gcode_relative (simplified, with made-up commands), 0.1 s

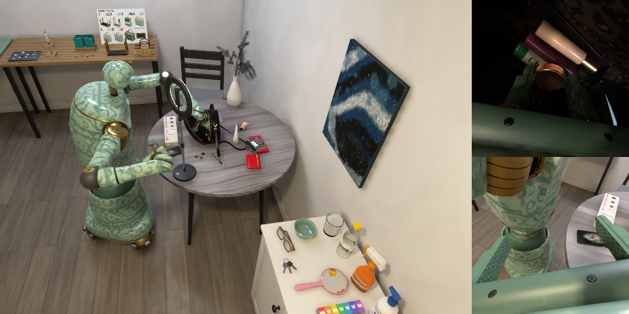R 253 -351 295, -30 88 -37, 86 42 30, 110. L 659 25 50, 42 7 -90, -38 92 -11, 40. Base. Camera 279 -1529 1306, 25 69 -68, 95 -29 5

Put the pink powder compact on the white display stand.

T2 G91 G1 X0.0 Y3.6 Z1.5 A-2.2 B0.0 C2.9 S36.2
